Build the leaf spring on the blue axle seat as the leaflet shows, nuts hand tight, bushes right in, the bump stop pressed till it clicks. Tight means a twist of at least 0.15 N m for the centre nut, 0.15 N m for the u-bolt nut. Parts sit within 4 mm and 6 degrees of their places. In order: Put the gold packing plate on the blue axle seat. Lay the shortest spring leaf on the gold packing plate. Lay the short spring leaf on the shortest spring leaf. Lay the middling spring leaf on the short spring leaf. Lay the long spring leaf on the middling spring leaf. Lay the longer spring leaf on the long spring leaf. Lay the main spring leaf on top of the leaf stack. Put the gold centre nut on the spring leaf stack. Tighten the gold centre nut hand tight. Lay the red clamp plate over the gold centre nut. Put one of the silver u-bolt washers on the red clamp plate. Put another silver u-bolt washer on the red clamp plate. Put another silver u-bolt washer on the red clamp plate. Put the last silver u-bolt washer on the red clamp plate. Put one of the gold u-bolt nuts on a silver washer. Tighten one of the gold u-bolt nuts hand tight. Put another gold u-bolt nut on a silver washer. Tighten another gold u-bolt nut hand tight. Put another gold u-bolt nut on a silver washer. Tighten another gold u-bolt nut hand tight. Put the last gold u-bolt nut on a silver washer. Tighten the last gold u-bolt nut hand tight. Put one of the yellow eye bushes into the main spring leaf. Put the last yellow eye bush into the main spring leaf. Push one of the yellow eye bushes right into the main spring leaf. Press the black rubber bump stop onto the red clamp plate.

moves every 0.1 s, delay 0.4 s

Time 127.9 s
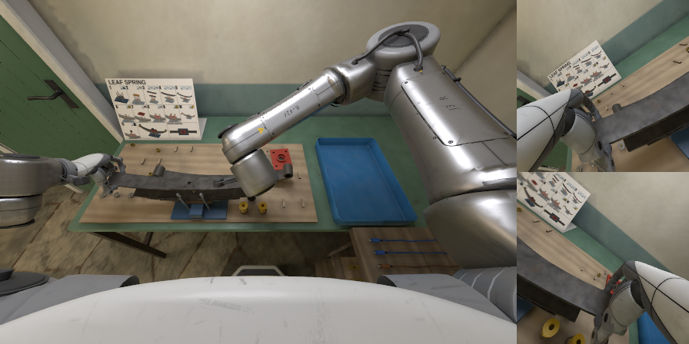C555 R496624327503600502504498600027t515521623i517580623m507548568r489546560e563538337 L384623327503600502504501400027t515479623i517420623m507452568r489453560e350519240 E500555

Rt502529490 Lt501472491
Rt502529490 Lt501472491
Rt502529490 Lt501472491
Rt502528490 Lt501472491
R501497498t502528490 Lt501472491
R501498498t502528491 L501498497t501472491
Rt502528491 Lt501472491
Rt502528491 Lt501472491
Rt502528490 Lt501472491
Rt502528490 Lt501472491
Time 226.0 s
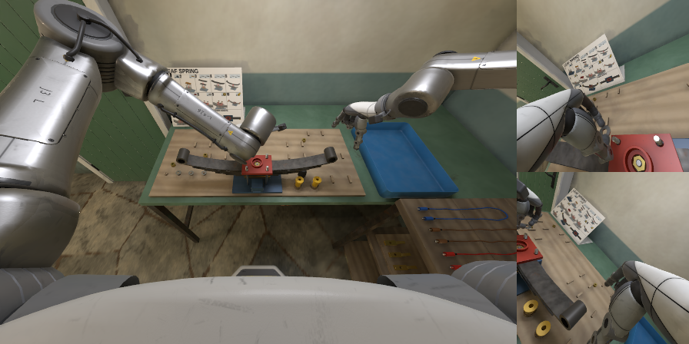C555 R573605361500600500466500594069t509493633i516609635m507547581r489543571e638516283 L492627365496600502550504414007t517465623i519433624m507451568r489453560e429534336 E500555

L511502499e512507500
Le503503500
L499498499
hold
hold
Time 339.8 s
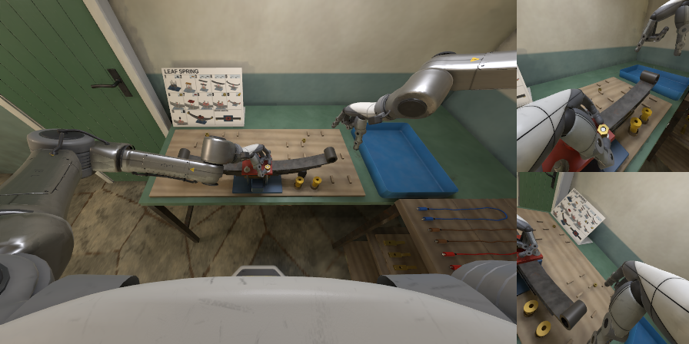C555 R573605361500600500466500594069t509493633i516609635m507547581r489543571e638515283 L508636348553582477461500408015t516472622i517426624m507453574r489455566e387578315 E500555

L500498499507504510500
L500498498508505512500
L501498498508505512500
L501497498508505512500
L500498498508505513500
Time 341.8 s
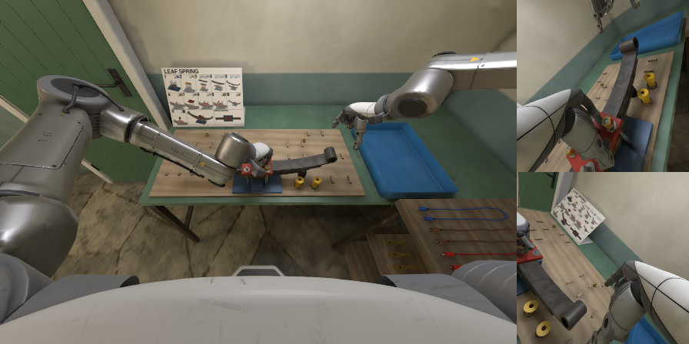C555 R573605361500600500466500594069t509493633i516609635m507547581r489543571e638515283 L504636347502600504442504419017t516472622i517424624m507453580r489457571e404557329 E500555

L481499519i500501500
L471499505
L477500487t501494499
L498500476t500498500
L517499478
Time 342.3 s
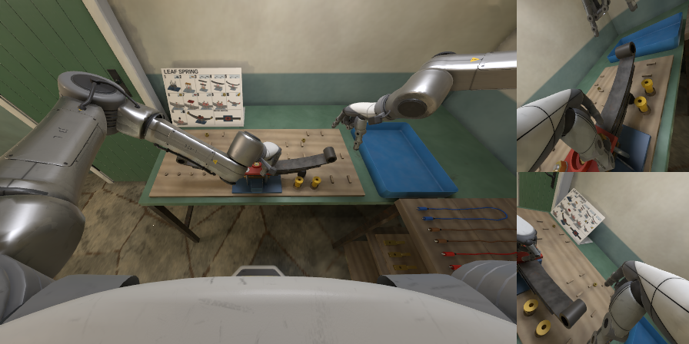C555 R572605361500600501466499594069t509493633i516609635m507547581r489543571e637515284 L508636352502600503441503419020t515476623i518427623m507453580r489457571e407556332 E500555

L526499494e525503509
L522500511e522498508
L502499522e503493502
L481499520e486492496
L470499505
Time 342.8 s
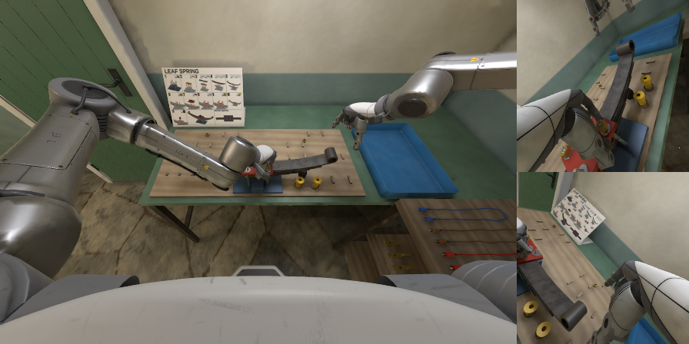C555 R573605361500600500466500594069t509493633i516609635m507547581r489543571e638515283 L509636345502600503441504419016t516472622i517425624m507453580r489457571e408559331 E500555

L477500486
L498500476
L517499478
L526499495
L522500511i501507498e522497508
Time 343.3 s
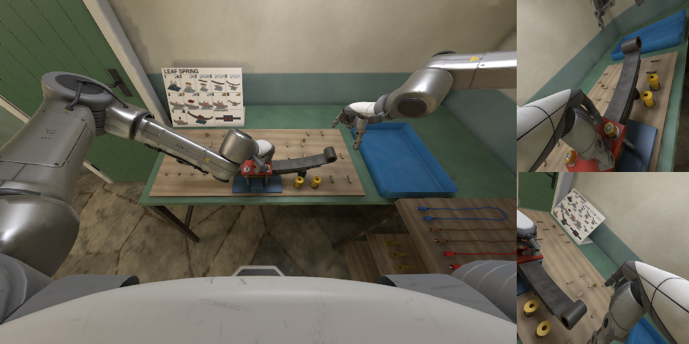C555 R572605361500600500466500594069t509493633i516609635m507547581r489543571e638515283 L504636349502600503441504419016t516472622i517427624m507453580r489457571e403557329 E500555

L502499522
L481499520i500501500
L470499505i500499500
L477499487t501494499
R499499499 L498500476t500498500e498505499
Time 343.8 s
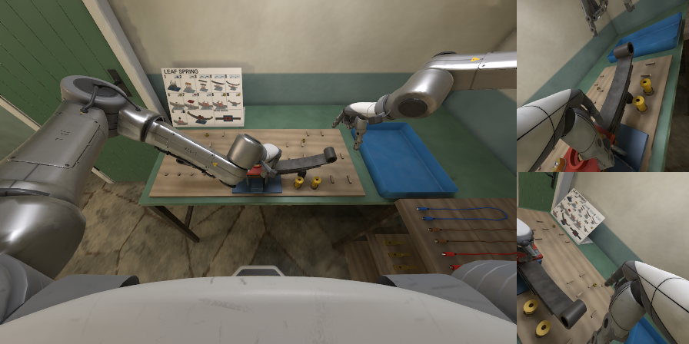C555 R572605361500600501466499594069t509493633i516609635m507547581r489543571e637515283 L511637350502600502441503419018t516474623i518427623m507453580r489457571e410558332 E500555

L517500478e518507506
L526500494t500501500e524503509
L522500511i501507499e522498508
L501499522
L481498520i500501500
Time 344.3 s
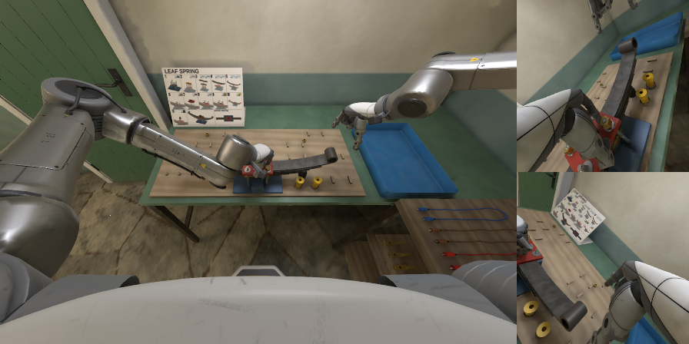C555 R573605361500600500466500594069t509493633i516609635m507547581r489543571e638515283 L506636346503600503442504419018t516471622i517421625m507453580r489457571e406559330 E500555

L471499505
L477500486t501494499
L498500476t500498500
L517499478e516505506
L526499495e526499510
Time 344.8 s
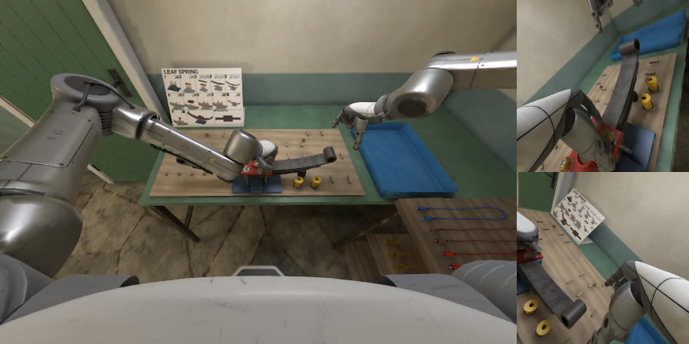C555 R572605361500600500466500594069t509493633i516609635m507547581r489543571e637515283 L505637352502600503441504419017t516474622i518427624m507453580r489457571e405557330 E500555

L522500511i501507498
L501499522
L481498519i500501500
L471499505i500499500
L477500486t501495499
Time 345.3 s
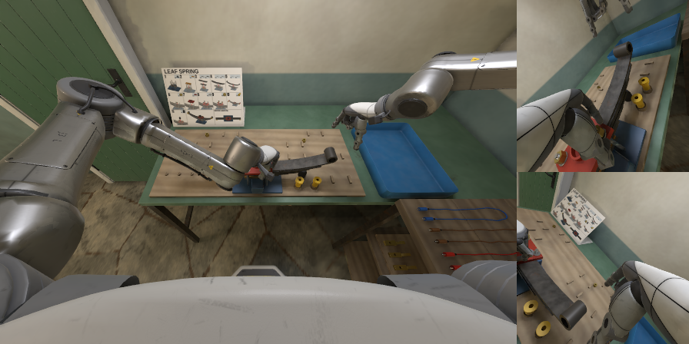C555 R573605361500600500466500594069t509493633i516609635m507547581r489543571e637515283 L511637348502600503441504419016t516472622i517427624m507453580r489457571e410558332 E500555

L498500476
L517499479e518506506
L527499495i500502500e526500510
L522500511i501507499e522498508
L501499522e504494502
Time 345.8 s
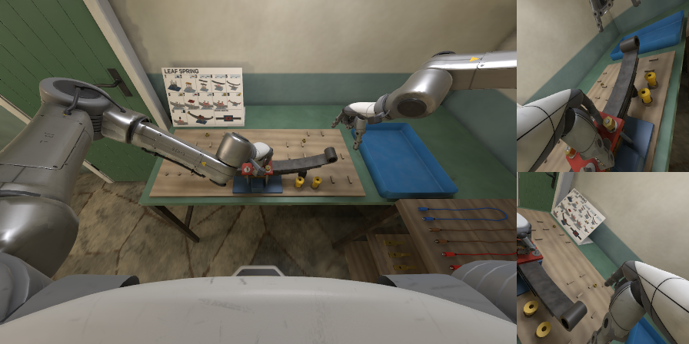C555 R573605361500600500466500594069t509493633i516609635m507547581r489543571e638515283 L504637347503600503442504419016t516472622i517425624m507453580r489457571e404559329 E500555

L481498520t500501500
L471499506t500498500
L476500488t501495499
L493500488
L509499497
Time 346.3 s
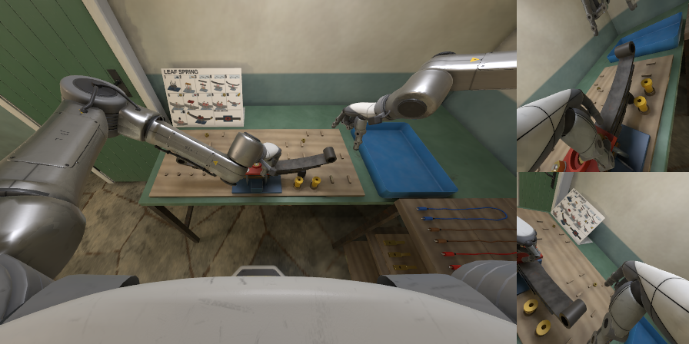C555 R572605361500600500466499594069t509493633i516609635m507547581r489543571e637515284 L508637352502600503441503419020t515476623i517427624m507453580r489457571e407557331 E500555

L514499500
L509499497
L503499496
hold
hold
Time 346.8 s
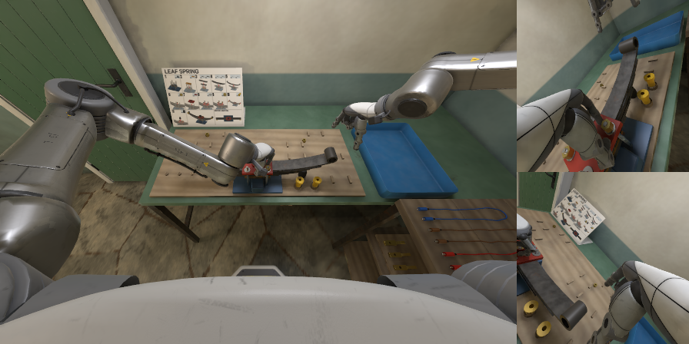C555 R573605361500600500466500594069t509493633i516609635m507547581r489543571e637515283 L506637349502600503441504419015t516472622i517427624m507453580r489457571e405559330 E500555

hold
hold
L496500503e498496500
L491500505501501500500
L486500500
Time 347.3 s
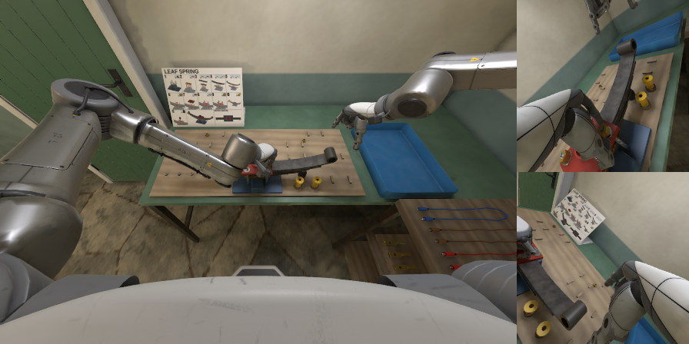C555 R573605361500600500466500594069t509493633i516609635m507547581r489543571e638515283 L507637349502600503441504419015t516471622i517427624m507453580r489457571e406559330 E500555

L487500491
L501500484
L518499482
L527499495i500502499e526501510
L522500511i501507498
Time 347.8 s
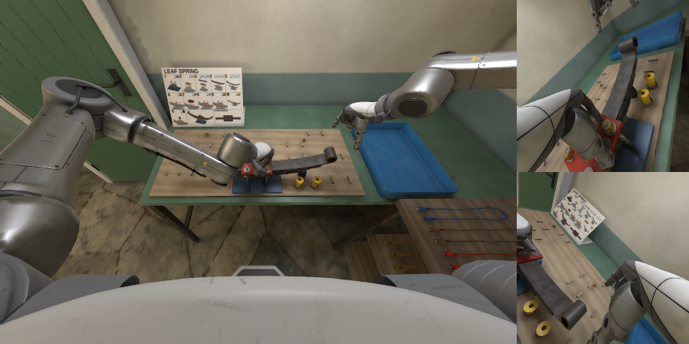C555 R573605361500600500466500594069t509493633i516609635m507547581r489543571e638515283 L503637349502600504441504420015t516471622i517427624m507453580r489457571e402558329 E500555

L502499522
L482499519i500501500
L471498505t500498500i500499500
L476499487500500499500t501495500i500499500
L497500476e498506498
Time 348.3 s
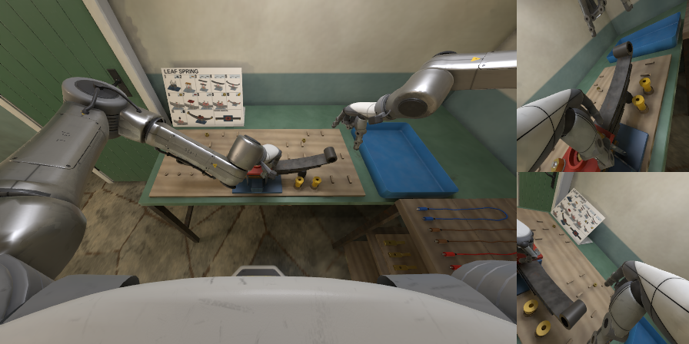C555 R572605361500600500466499594069t509493633i516609635m507547581r489543571e637515283 L510638350502600503440504420017t516474622i518427623m507453580r489457571e409559332 E500555

L518500478e517506506
L527499495e526501510
L522500511i501507499
L501498522
L481499519i500501500
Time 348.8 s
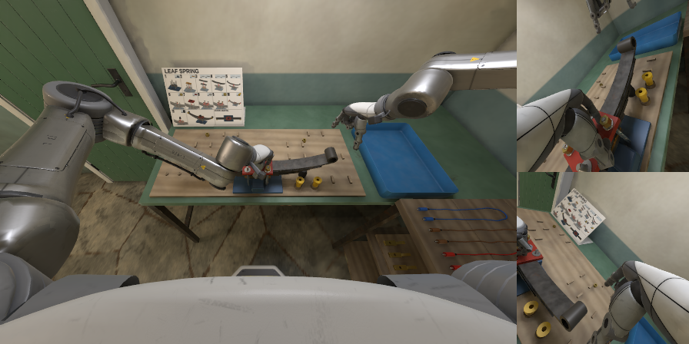C555 R573605361500600500466500594069t509493633i516609635m507547581r489543571e638515283 L506638346503600504441505419018t516472622i516421625m507453580r489457571e406560329 E500555

L471499505
L477500487t501495499e481501492
L498500476e499504499
L518499478e517506506
L526499494t500501500e525504509
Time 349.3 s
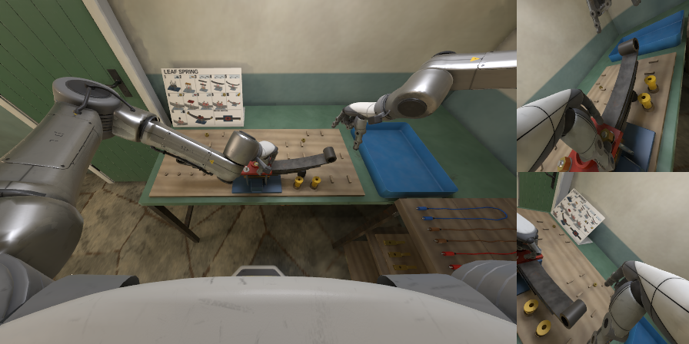C555 R572605361500600500466499594069t509493633i516609635m507547581r489543571e637515284 L505637352502600504441504420017t516473623i518427624m507453580r489457571e404558330 E500555

L522500511e521499508
L501499522e503494502
L481498520e486492496
L472498504t500498500
L477500486t501494499
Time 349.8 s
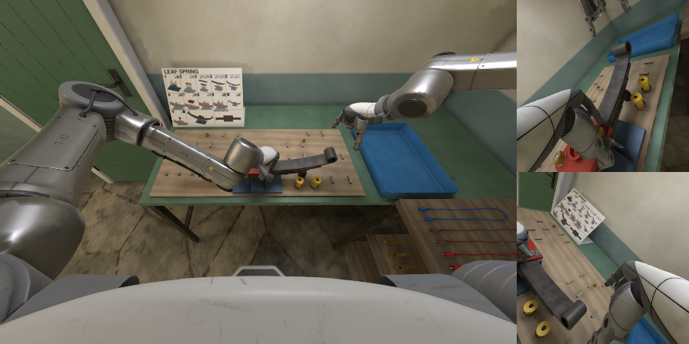C555 R573605361500600500466500594069t509493633i516609635m507547581r489543571e637515283 L511638348502600504441504420016t516472622i517426624m507453580r489457571e409560331 E500555

L498500476t500498500
L517500478
L526499494
L522499511i501507498e521497508
L502498522e505490503
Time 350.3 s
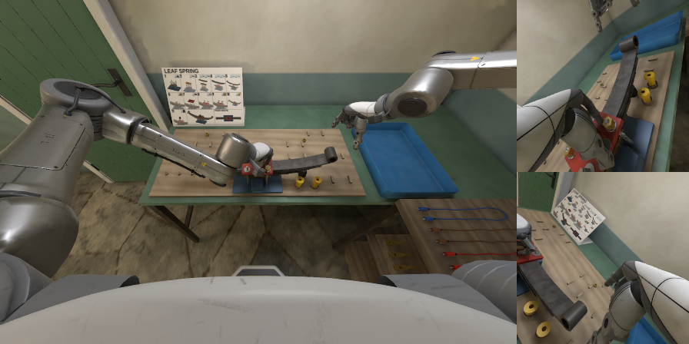C555 R573604361500600500466500594069t509493633i516609635m507547581r489543571e638515283 L504637347503600504441505419016t516472622i517425624m507453580r489457571e403559329 E500555

L481499520i500501500
L470500506i500499500
L477500487t501495499
L498500475
L517499478
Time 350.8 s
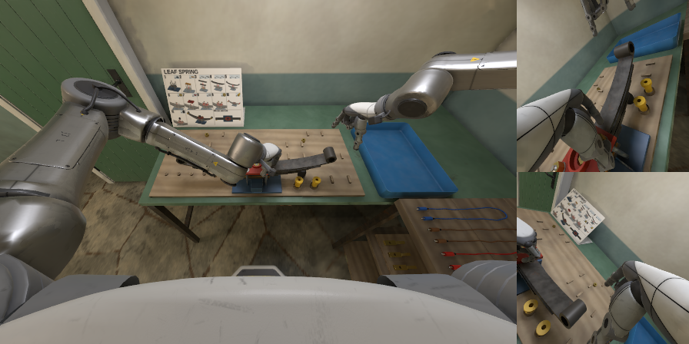C555 R572605361500600501466499594069t509493633i516609635m507547581r489543571e637515284 L508638352502600504441504420020t515476623i518427623m507453580r489457571e406559331 E500555

L526499495i500502500e524503509
L522499511i501507499e523495509
L502498522
L481499520
L470499506
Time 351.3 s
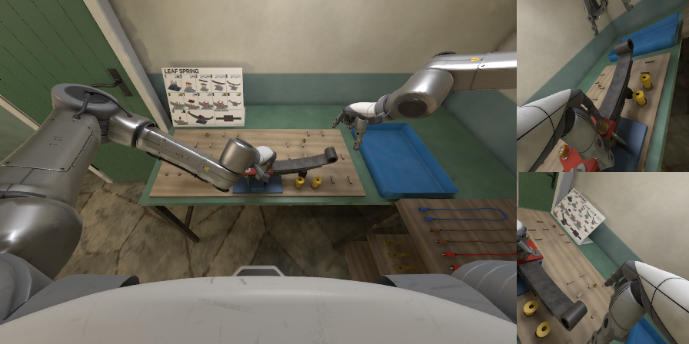C555 R573605361500600500466500594069t509493633i516609635m507547581r489543571e638515283 L509638346503600504441504420017t516472622i517424624m507453580r489457571e408561330 E500555

L477500486
L498500476
L517499478e517506506
L526499494i500501499e526500510
L522500511i501507498
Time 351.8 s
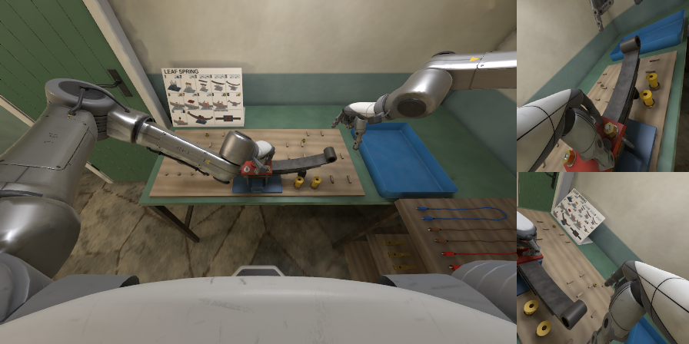C555 R572605361500600500466500594069t509493633i516609635m507547581r489543571e638515283 L504638350503600504441504420015t516472622i517427624m507453580r489457571e403559328 E500555

L502498522
L481499520i500501500
L472499505
L477500488t501494499
L494500487t500499500
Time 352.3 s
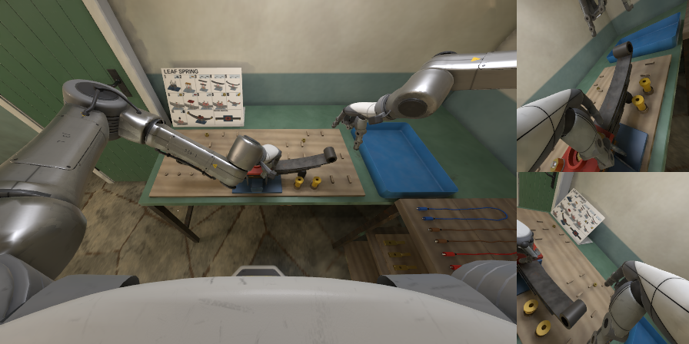C555 R572605361500600500466499594069t509493633i516609635m507547581r489543571e637515283 L510638350502600503440504420019t515475623i517427624m507453580r489457571e409560332 E500555

L508499497e509499504
L513499500e514497506
L509499498
L503499497
L499499497
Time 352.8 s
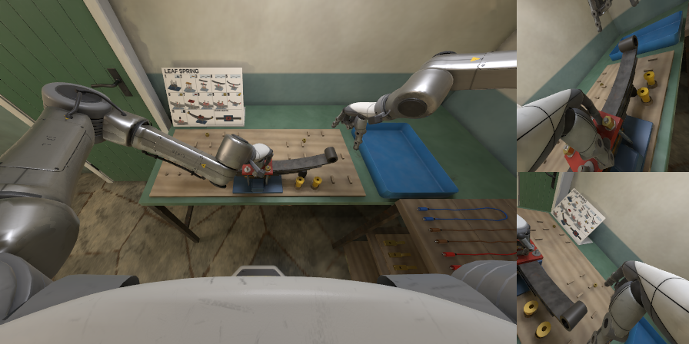C555 R573605361500600500466500594069t509493633i516609635m507547581r489543571e638515283 L505638349503600504441505420015t516472622i517427624m507453580r489457571e404560329 E500555

hold
hold
hold
L500499499500497500500
L499499499500495500500
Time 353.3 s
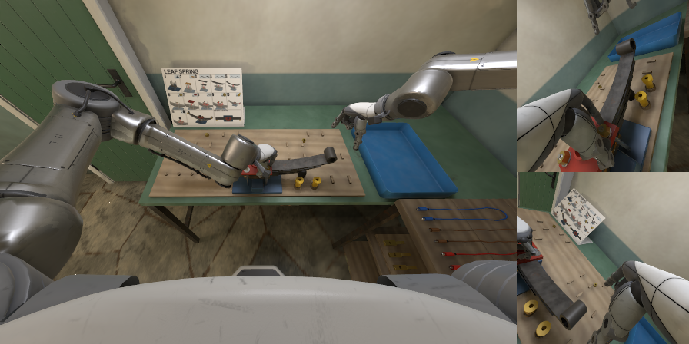C555 R573605361500600500466500594069t509493633i516609635m507547581r489543571e638515283 L507638349502600504441504420015t516472622i517427624m507453580r489457571e406560330 E500555

L499499499500492500500
L499499499500489500500
L499499498500488500500
L499499498500488500500
L499499499501490500500
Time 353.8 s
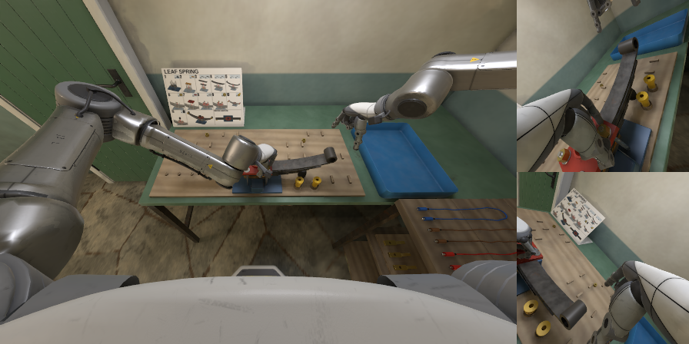C555 R573605361500600500466500594069t509493633i516609635m507547581r489543571e637515283 L507638349502600504446504416015t516472622i517427624m507453580r489457571e407561330 E500555

L499499499501493500500
hold
hold
hold
Lt501496500i501503500
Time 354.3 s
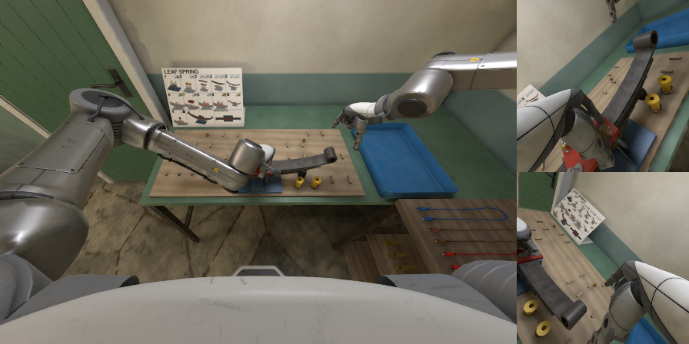C555 R573605361500600500466500594069t509493633i516609635m507547581r489543571e637515283 L507638349502600504463505407015t516472622i517427624m507453580r489457571e410565331 E500555

Lt501495500i501505500
Lt501495500
Lt501495500i500505500
Lt501495500i500505500
Lt501495500i499500500
Lt500495499i501505498
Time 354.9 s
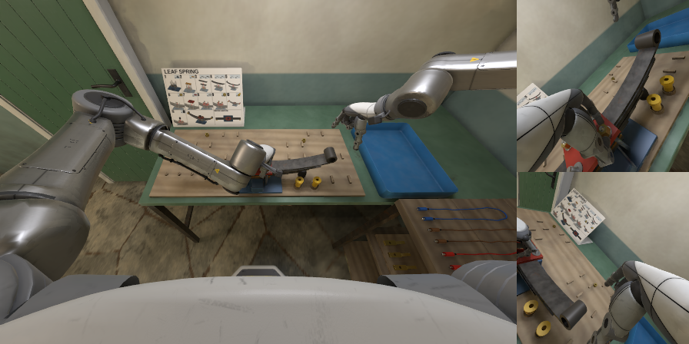C555 R573605361500600500466500594069t509493633i516609635m507547581r489543571e637515283 L507638349502600504464505407009t517467622i518431624m507453580r489457571e411565331 E500555

Lt501485494i503516492m500500497r500500498
L499500499t502476488i505525485r500500497
Lt503473487i506527483m500500496r500500497
L499499499500503500500t503472487m500500497r500500497
L500499499500509500500t503473487m500500497r500500497e495492500
L499499499500514500500t503472487i506526484m500500497r500500497
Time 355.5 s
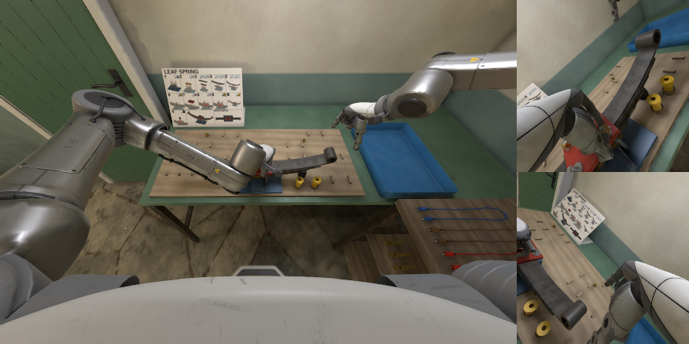C555 R573605361500600500466500594069t509493633i516609635m507547581r489543571e637515283 L507638349502600504464505407003t517463622i519434623m507453578r489456569e411565331 E500555

L499499499500516500500t503472487m500500497r500499497
L499499499500516499500t503472487m500500497r500499497
L499499499501517499500t503473487m500500497r500499497
L500499499501517499500t503473487m500500497e493487499
L500499499500516500500t503473487m500499498r500499498
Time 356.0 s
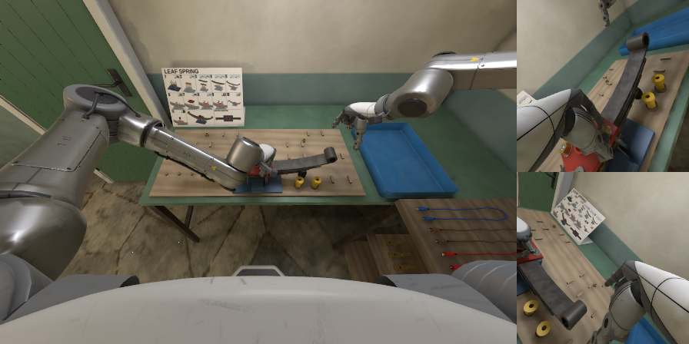C555 R573605361500600500466500594069t509493633i516609635m507547581r489543571e638515283 L507638349502600503448504414003t517463622i518434623m507453573r489456564e408561330 E500555

L500499499500516500500t503472487m500499498
L500499499500516499500t503473487m500499499r499498499
L499499498501516499500t503472487i506526485m500499499
L500499498501516499500t503472487
L500499499500516500500t503473487
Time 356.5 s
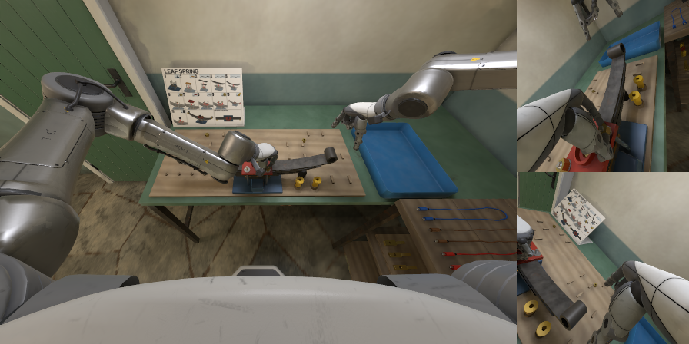C555 R573605361500600500466500594069t509493633i516609635m507547581r489543571e638515283 L507638349503600503426504433004t517463622i518434623m507452569r489455561e404555330 E500555

L500499498500516500500t503472487
L500499498500516499500t503472487
L500499498500516499500t503472487
L500499498500513500500t503472487
L500499498501507500500t503472487i506527484
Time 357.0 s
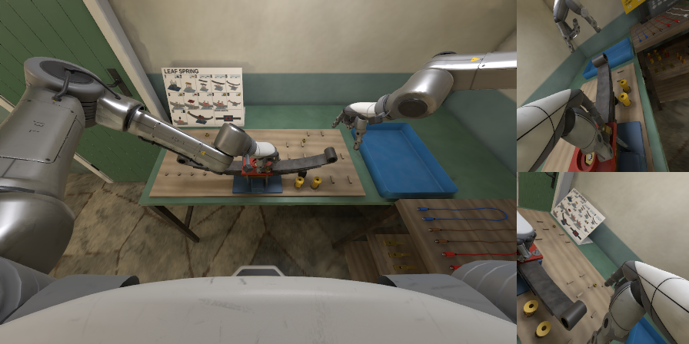C555 R573605361500600500466500594069t509493633i516609635m507547581r489543571e638515283 L507638349503600502410504457004t517463622i518434623m507451568r488453560e404548330 E500555

Lt503472487
Lt503472486
Lt503472486
Lt503472486
Lt503472486
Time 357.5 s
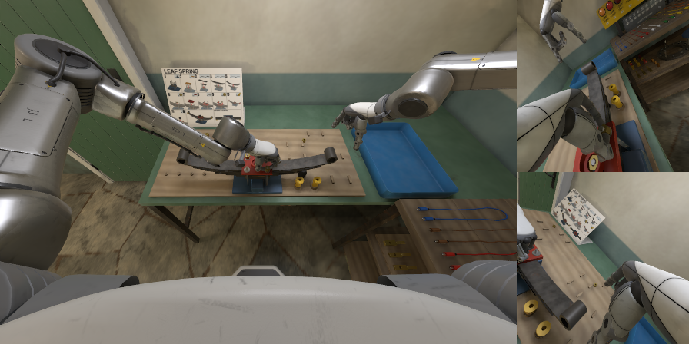C555 R573605361500600500466500594069t509493633i516609635m507547581r489543571e638515283 L507637349504600501404504473004t517463622i518434623m507451568r488453560e407542331 E500555

Lt503472486
Lt503472486
Lt503472486
Lt503472486
Lt501485494i503515493
Lt500500501i500501500
Lt500501500i500499500
hold
Lt500500499i500500499
Lt500501500i500499500
Lt499505500i499496500m500500501
Lt499508500i499493500m500501506r500502505
Lt499506500i499495500r500501505
Lt500502500i500499500m500500506r501501506
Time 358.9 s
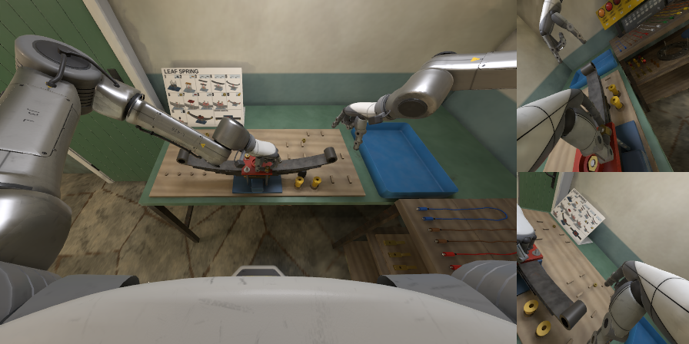C555 R573605361500600500466500594069t509493633i516609635m507547581r489543571e638515283 L507637349504600502404504473008t517466622i518432624m507451568r488453560e407542331 E500555

Li500501500m500500506r501501505
Lm500501506r500501505
Lr500502504
hold
hold
